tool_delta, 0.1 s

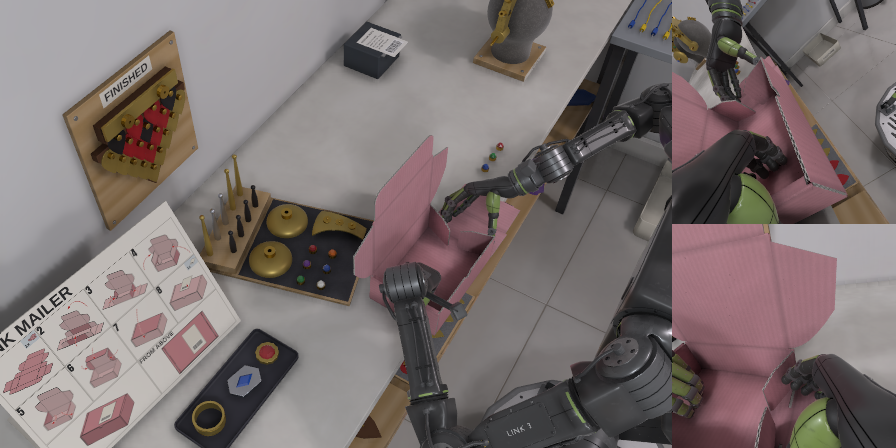R 274 1207 976, -40 71 -58, -80 4 60, 93, tips 6 -13 122, 21 95 126, 4 96 125, -13 96 122, -27 92 108. L 165 1242 800, -10 100 0, -50 -5 -86, 71, tips 13 -2 124, 20 -87 125, 4 -88 125, -12 -84 122, -26 -83 111. Base. Camera 1262, 0 77 63, 100 0 0

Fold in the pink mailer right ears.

R484501483496500503459t509540505i499482501m500491500r500496500l499501500 L504497510495500500496t502496501i501499501m500500500r500500500l499496498 B500500500
